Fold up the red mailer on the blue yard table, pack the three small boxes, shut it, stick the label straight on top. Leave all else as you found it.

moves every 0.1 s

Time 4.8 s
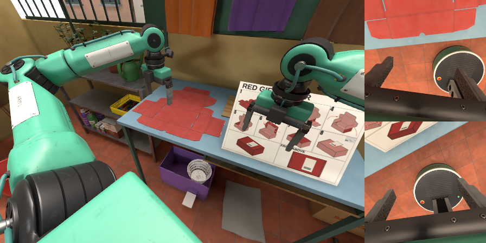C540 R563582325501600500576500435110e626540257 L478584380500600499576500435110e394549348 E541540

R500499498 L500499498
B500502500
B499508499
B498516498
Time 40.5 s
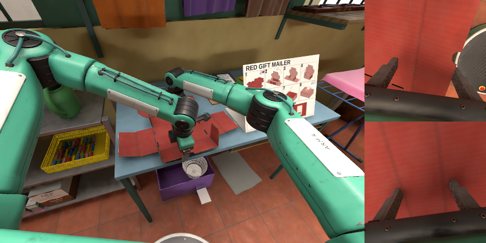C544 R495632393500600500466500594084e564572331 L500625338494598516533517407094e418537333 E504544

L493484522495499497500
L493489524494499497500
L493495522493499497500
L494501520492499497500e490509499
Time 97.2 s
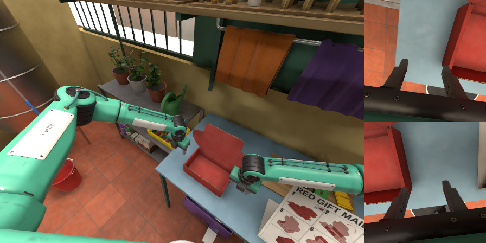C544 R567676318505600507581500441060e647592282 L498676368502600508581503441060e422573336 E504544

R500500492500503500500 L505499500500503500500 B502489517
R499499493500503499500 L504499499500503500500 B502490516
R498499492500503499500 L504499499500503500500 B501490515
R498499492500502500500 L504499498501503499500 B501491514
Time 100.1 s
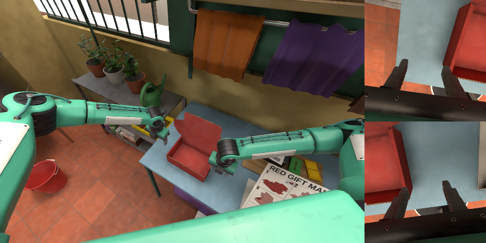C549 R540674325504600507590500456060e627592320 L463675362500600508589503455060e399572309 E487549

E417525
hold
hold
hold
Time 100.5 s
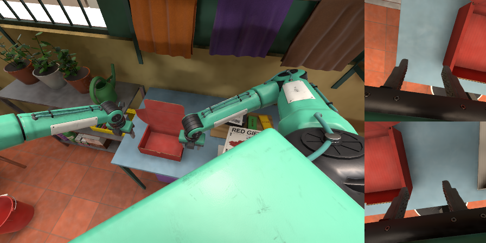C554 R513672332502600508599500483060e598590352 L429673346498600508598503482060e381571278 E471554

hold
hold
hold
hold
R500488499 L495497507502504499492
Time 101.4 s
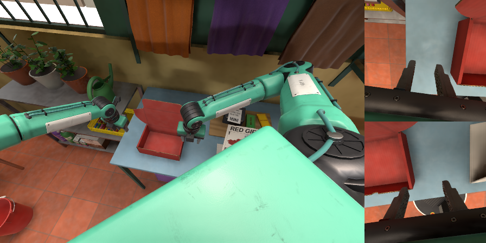C554 R512655332501600508599500484063e599585353 L422671356502599515595503467035e380572276 E470554

R507450501498501500518e511474500 L490495515503508499500
R521464507495501500500e530475489 L495497507
R534480515493500501500e546478476 L499498502501501500500
R533492525494494501500e540482476 L501499499501500500500
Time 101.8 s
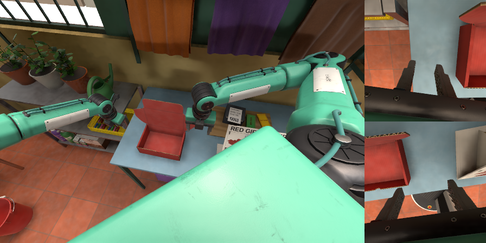C554 R522642337500600501599500484078e611574348 L420670359504599516593503463035e381573276 E470554

R522497533497486501500
R512499536499482500500
R509499537500481500500
R510499536500481500500
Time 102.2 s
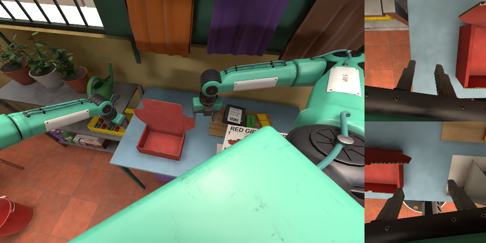C554 R528642352500600499600500510078e619570343 L420671359504599517593503463035e381573276 E470554

R511499535500482500500
R511499535501482500500
R511499535501481500500
R512499532501481500500
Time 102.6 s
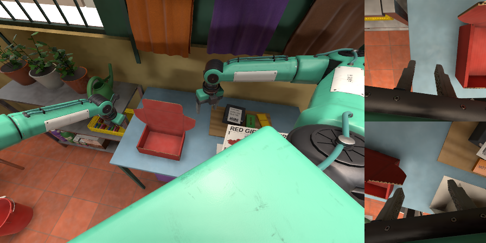C554 R532642368500600500593500536078e620569342 L420671359504599517593503463035e380573276 E470554

R515499528500481500500
R521499522500481500500
R526499516501481500500
R532499509501482500500
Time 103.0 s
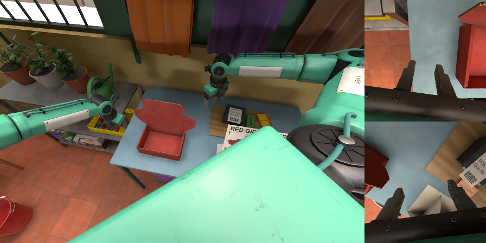C554 R542642377500600500580500560078e624568339 L420671359504599517593503463035e380573276 E470554

R536498503500482500500
R541499496500481500500
R545499491500481500500
R548499488500481500500
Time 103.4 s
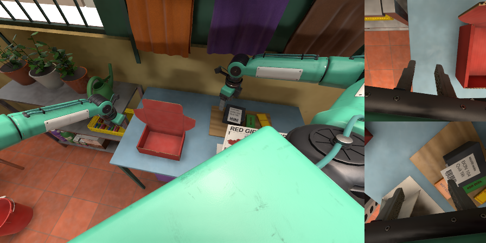C554 R559642376500600499561500579078e634564328 L420671359504599517593503463035e380573276 E470554

R548499487500482500500
R548499487500482500500
R548499487500481500500
R548499488501481500500e518490465
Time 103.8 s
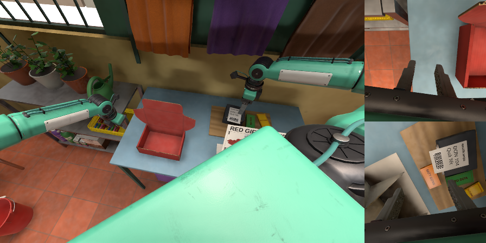C554 R580643371500600500537500593078e644559313 L420671359504599517593503463035e380573276 E470554

R547502488500482500500e515493467
R540514490500485500500
R530529492500488500500
R516543495
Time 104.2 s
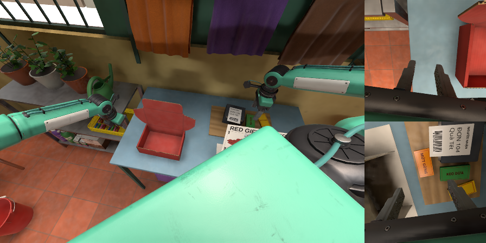C554 R595651369500600500518500598078e648556303 L420670359504598517593503463035e380573276 E470554

R506549498500498499500
R501548498
R500543498
R499532498501500500500
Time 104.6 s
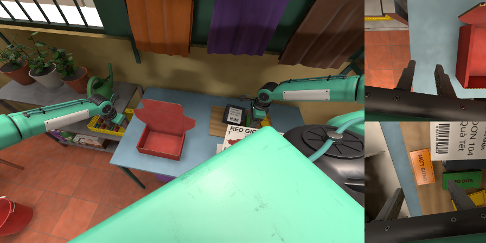C554 R596671368500600499517501598078e645558311 L420671359504599517593503463035e380573276 E470554

R500521498 L500498498
R500510498
hold
hold
hold
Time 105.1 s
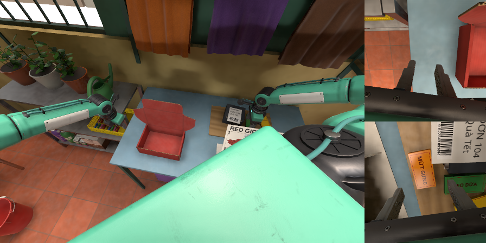C554 R596675368500600500517500598078e643560314 L420670359504599517593503463035e380573276 E470554

hold
hold
R499498498 L499499498
R498497498 L499499497
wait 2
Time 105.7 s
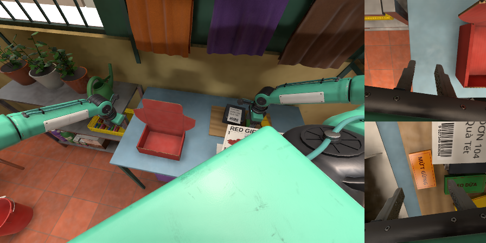C554 R595675368500600500517500598078e644560314 L420670358504599517593503463035e380573276 E470554

hold
R503508496
R505519494500499500497
R505532494
